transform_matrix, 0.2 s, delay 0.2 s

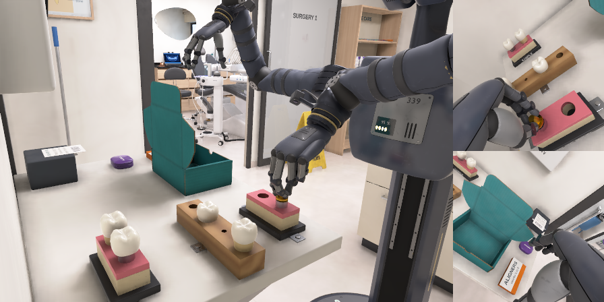R 337 -492 303, 0 0 -100, 100 0 0, 96, tips 15 -12 123, 21 106 124, 4 106 125, -13 107 122, -28 104 102. L 460 -44 86, 6 -4 -100, -100 6 -6, 3, tips 14 -37 124, 25 -58 127, 6 -52 124, -10 -43 56, -22 -42 51. Camera 912 346 346, -59 -75 -30, -79 61 2
right matrix: 0.000 1.000 0.000 0.337 1.000 0.000 0.001 -0.492 0.001 0.000 -1.000 0.303; gripper: 0.096; thumb: 0.015 -0.012 0.123; index: 0.021 0.106 0.124; middle: 0.004 0.106 0.125; ring: -0.013 0.107 0.122; little: -0.028 0.104 0.102
left matrix: -0.060 -0.996 0.062 0.460 -0.997 0.057 -0.044 -0.044 0.041 -0.065 -0.997 0.086; gripper: 0.003; thumb: 0.014 -0.037 0.124; index: 0.025 -0.058 0.127; middle: 0.006 -0.052 0.124; ring: -0.010 -0.043 0.056; little: -0.022 -0.042 0.051

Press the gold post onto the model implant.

right matrix: 0.002 1.000 0.000 0.337 1.000 -0.002 0.001 -0.492 0.001 0.000 -1.000 0.303
left matrix: -0.060 -0.996 0.062 0.460 -0.997 0.057 -0.044 -0.044 0.041 -0.065 -0.997 0.080; gripper: 0.000; thumb: 0.017 -0.053 0.118; index: 0.021 -0.042 0.121; middle: 0.006 -0.051 0.124; ring: -0.010 -0.042 0.056
